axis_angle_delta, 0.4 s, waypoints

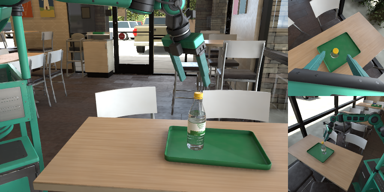R 593 677 1025, -4 46 -89, 99 10 0, 90. Camera 1144 84 1212, -78 55 -30, 58 82 -1

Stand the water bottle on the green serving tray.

position: 0.1 -1.4 2.7; rotation: -0.84 0.18 0.52 0.3
